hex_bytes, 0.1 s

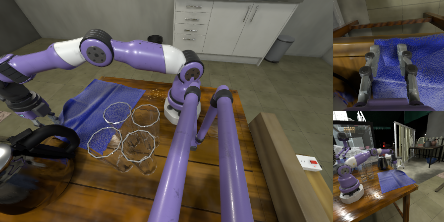R -425 375 235, -14 99 -2, 21 5 98, 27. Camera 400, 0 78 63, 100 0 0

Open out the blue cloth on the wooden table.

800800800800800800A33
